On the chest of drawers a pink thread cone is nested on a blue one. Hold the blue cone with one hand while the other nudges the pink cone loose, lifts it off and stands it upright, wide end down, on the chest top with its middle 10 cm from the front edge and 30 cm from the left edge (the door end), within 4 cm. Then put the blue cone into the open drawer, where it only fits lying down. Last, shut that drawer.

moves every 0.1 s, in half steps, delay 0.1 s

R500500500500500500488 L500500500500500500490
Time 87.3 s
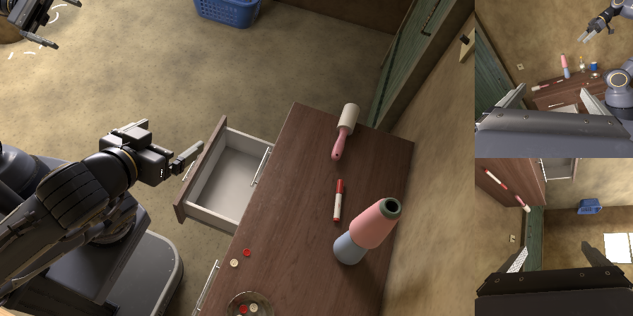C560 R467637343542550576411508544110e383651271 L393648429591507460460536416110e308615388

R505504497497498495500
R513512495492498490500
R524522491487496483500
R534530487483494476500
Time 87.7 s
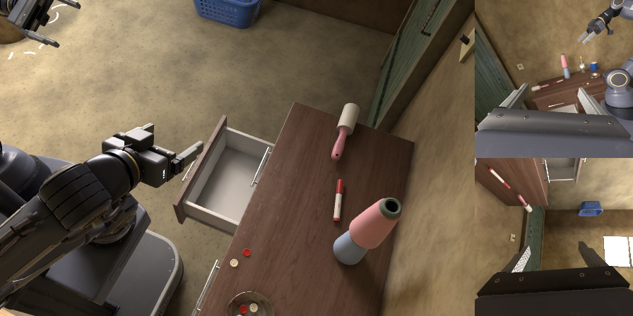C560 R469639343543551575411514543098e384651270 L393648429591507460460536416100e308615388

R538536486480492471500 L507500495
R540536486478492471500 L516502491
R542536487476492470500 L525502489500502502500
R542536487476492470500 L529504488499502504500
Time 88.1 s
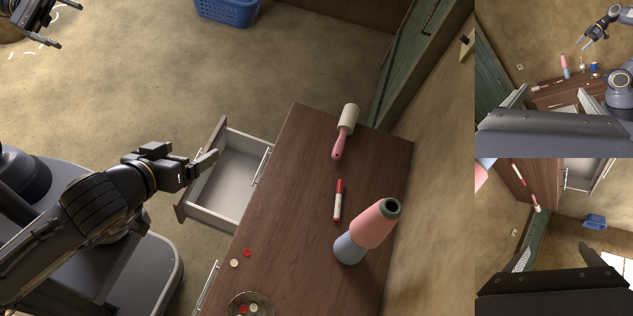C560 R477646340549552570414538533098e388654266 L395649428591507459460536416100e308615388

R539538488477490473500 L534504485
R540538486477490473500 L537506481498502502500
R542538487475492472500 L542506478497502503500
R543538489475492472500 L544506477497502503500
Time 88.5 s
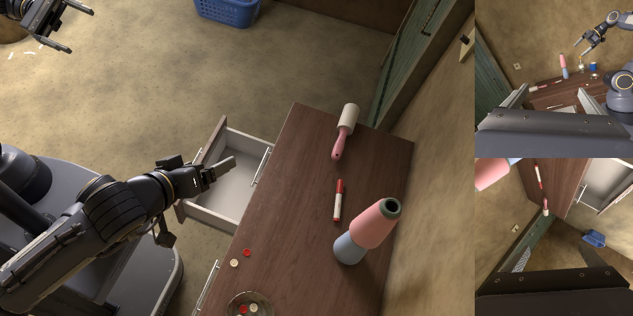C560 R485654337555553565422559519098e392657263 L403650425590508458458534416100e309615390

R543536489475492472500 L544506477499502504500
R541538489473492472500 L546508475499502504500
R539536490475492474500 L549508474497502503500
R541536490475490474500 L551508472497502503500
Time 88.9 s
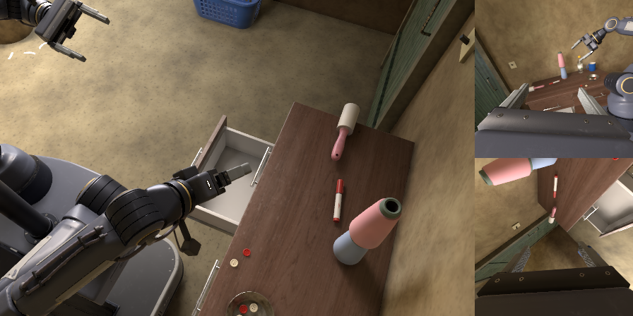C560 R495663334562552558435576501098e397659260 L413652419589511456455532416100e312614391

R541536490475490474500 L551508470497502503500
R541538489473492474500 L554508469497502505500
R539536488473492476500 L554508469499502506500
R539536490473492476500 L554508469499502504500
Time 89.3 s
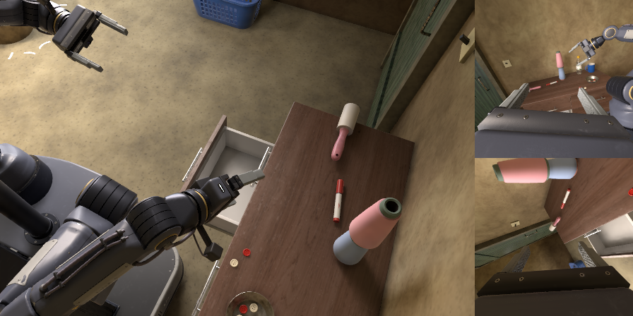C560 R504671332568551553451585481098e402660258 L424653413588513454453528417100e317614394

R541536490473492476500 L556510467497502503500
R539536490473492476500 L556510467497502505500
R539536488473490476500 L557510465497502505500
R540536486472490478500 L555508463497502503500
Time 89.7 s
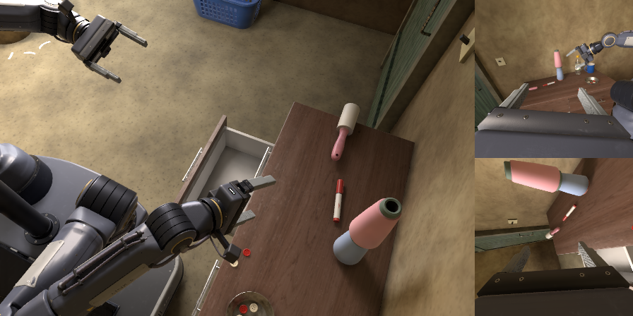C560 R512678330573549548468586461098e406660257 L436655406587515452450525417100e323614397

R537536488470492477500 L553510464497502503500
R536536487470492477500 L553510464497502503500
R536534487470492477500 L553510464497502505500
R538534486472490480500 L550510466497502505500e543502499
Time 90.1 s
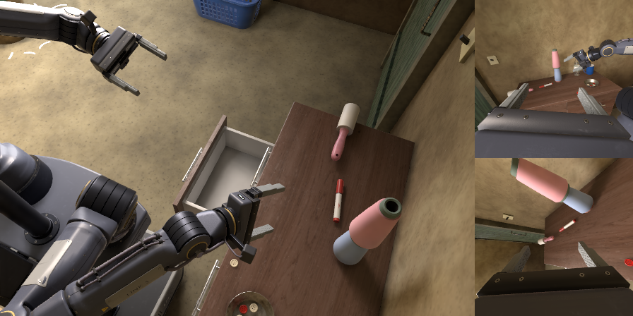C560 R521686327578546543486579441098e411657257 L448658398585517450448522418100e332615399

R536534485470490479500 L548508466497502503500
R537534481470492479500 L546510465497502503500
R534534483470492479500 L544508467497500503500
R534534485469490481500 L544510467497500503500
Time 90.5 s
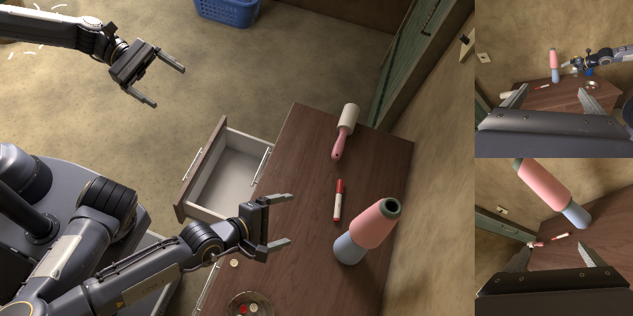C560 R529694324582543538501565424098e416652259 L459660390584519449446518418100e341616399

R532532482469490481500 L542508468497502503500
R533532479469492481500 L537506469497502503500
R531532478469492481500 L535506471
R531532480467490481500 L533506472497500503500
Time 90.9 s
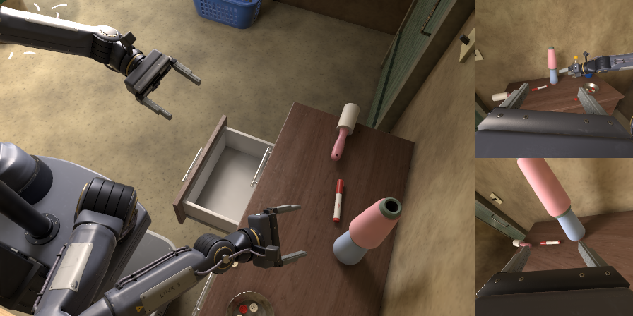C560 R537702320585540535515545412098e424659255 L468662383583520448445515418100e349617399

R531532480467490483500 L532508476
R530532476467490483500 L529506478500502502500
R527532477469490483500 L525504479500502502500
R525530477470490485500 L518502481498500502500
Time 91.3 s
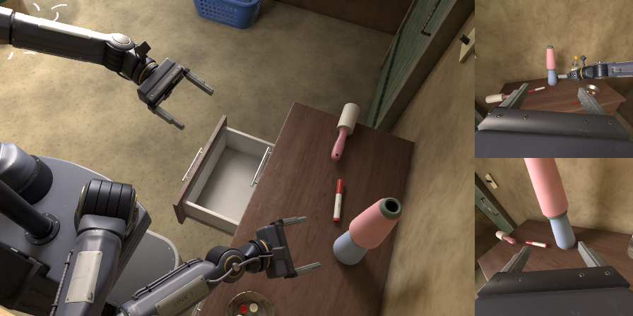C560 R544709315587537532527520406098e430669252 L475664378582521447443513419100e356619398

R523524480474492488500 L516504485498500502500
R518518483480494489500 L510502490
R510512490487496493500 L505500495
hold
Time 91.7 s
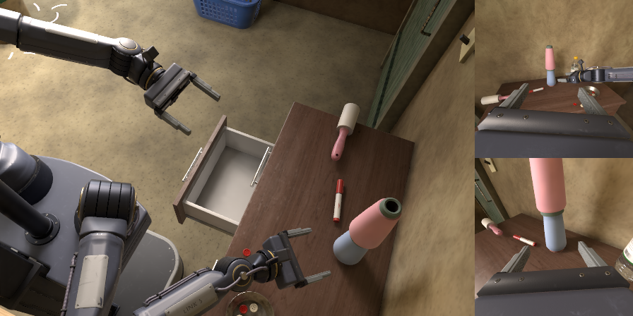C560 R549714311588535531533501406098e434674251 L479664375582522446443512419100e359620398

hold
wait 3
R496496499 L496498501
hold
hold
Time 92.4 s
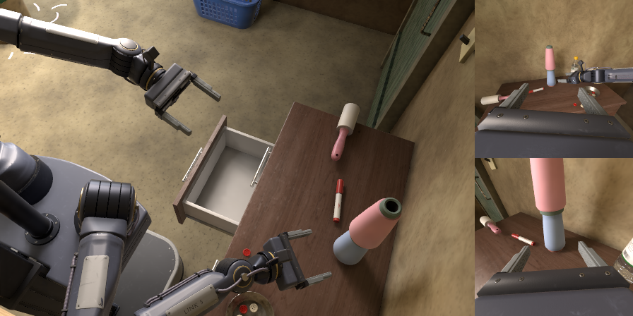C560 R549715311588535531533500406098e434675250 L479664375582522446443512418100e359620398

hold
R517504508
R540512515
R562518524
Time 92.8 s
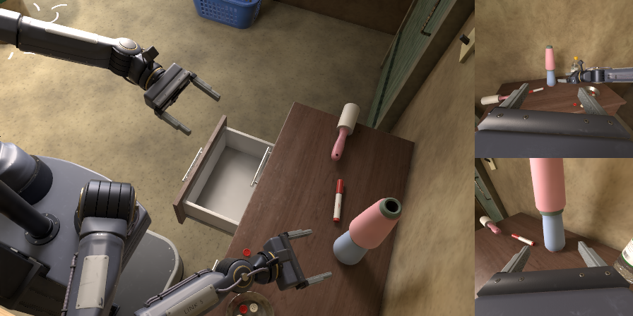C560 R550715311588535531533500406098e435675251 L478664375582521446443512418100e359620398

R576522529
R581522532
R576520529
R562514524
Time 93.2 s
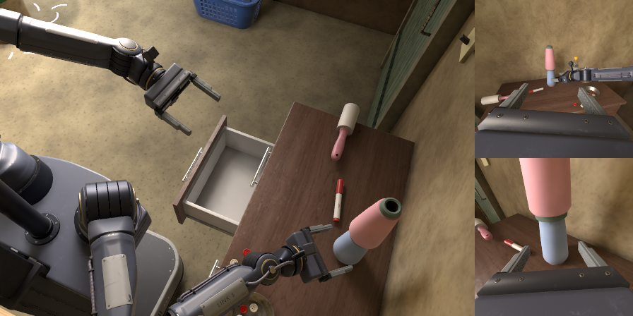C560 R566720317588535531534500406098e452681254 L479664375582522446443512418100e359620398

R547510518
R536506512
R527502510
R513500505
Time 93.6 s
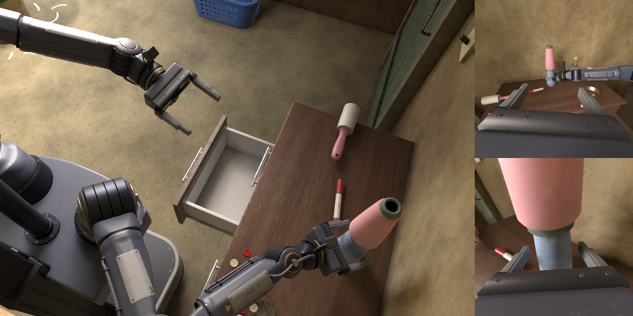C560 R577723321588535531533500406098e463684258 L479664375582522446443512418100e359620398

hold
hold
hold
R498498500500500500460
R498498500500500500460
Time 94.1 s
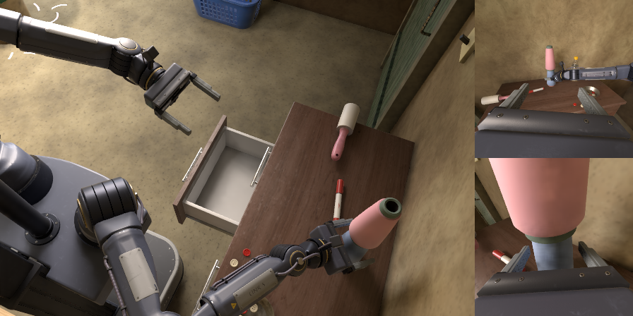C560 R579723322588535531533500406098e465684259 L479664375582522446443512418100e359620398

R498498500500500500460
R498496500500500500460
R498496500500500500460
R498498500500500498490
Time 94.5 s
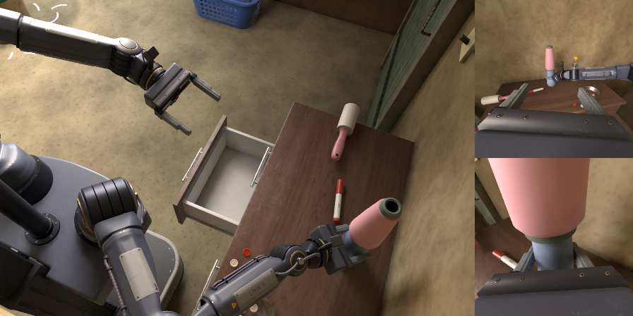C560 R579723322588536531533500406067e465684259 L479664375582522446443512418100e359620398

R498498500500500498490
R498498500500500500490
hold
hold
